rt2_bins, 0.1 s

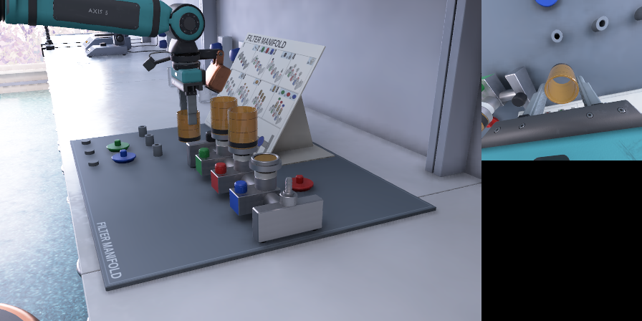R 694 48 101, 0 0 -100, -1 100 0, 56. Base. Camera 410 -1029 391, 34 87 -35, 93 -37 -2

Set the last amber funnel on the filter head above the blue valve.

0 122 113 137 128 128 126 144 128 128 128
